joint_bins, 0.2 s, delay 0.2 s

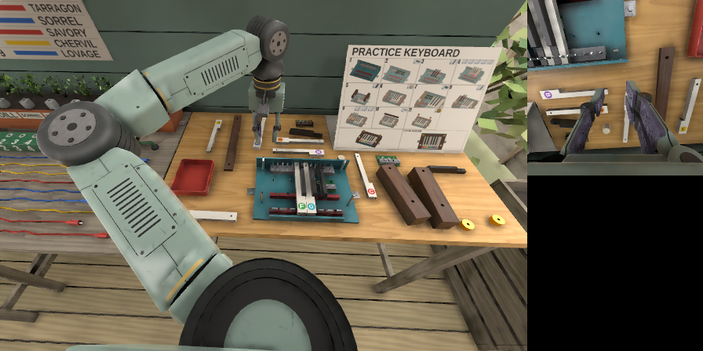R joints -55 103 78 103 73 99 135, 702 13 93, -3 -1 -100, 9 100 -1, 35. Torso joints 574. Base. Camera 232 3 496, 62 2 -78, 4 -100 0

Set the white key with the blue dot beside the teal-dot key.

129 125 131 122 133 124 135 74 128 128 128 128
